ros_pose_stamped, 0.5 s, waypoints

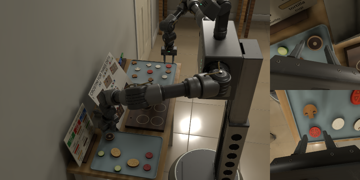R 309 -449 46, 0 0 -100, 100 0 0, 47. L 621 256 48, 8 -6 -100, -64 -76 0, 62. Base. Camera 275 1379 1346, 12 -75 -65, -99 -12 -5
right_pose: {position: {x: 0.3093, y: -0.4493, z: 0.0460}, orientation: {x: -0.706, y: -0.708, z: 0.000, w: 0.001}}
right_gripper: {position: 0.0470}
left_pose: {position: {x: 0.6209, y: 0.2557, z: 0.0475}, orientation: {x: 0.938, y: -0.342, z: 0.046, w: 0.014}}
left_gripper: {position: 0.0618}
base: {forward: 0.0000, left: 0.0000, turn_left: 0.000}

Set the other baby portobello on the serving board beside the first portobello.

right_pose: {position: {x: 0.3093, y: -0.4490, z: 0.0462}, orientation: {x: -0.706, y: -0.708, z: 0.000, w: 0.001}}
left_pose: {position: {x: 0.6211, y: 0.2551, z: 0.0225}, orientation: {x: 0.938, y: -0.343, z: 0.045, w: 0.015}}
left_gripper: {position: 0.0527}
base: {forward: 0.0001, left: 0.0000, turn_left: -0.001}
